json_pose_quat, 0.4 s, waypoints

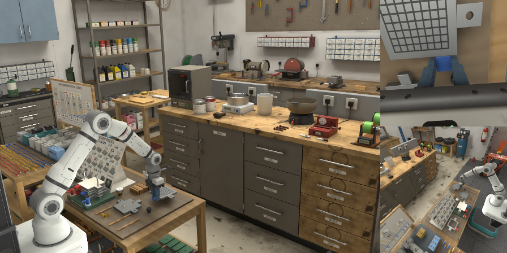R 600 -48 67, -1 0 -100, -11 -99 0, 25. Base. Camera -426 -1359 954, 68 68 -29, 70 -72 -5
{"arm": {"position": [0.600, -0.048, 0.067], "rotation": [0.001, 0.998, -0.055, -0.005], "gripper": 0.025}, "base": [0.000, 0.000, 0.000]}

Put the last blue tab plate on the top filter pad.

{"arm": {"position": [0.511, 0.073, 0.140], "rotation": [-0.002, 0.999, -0.034, -0.001], "gripper": 0.000}}
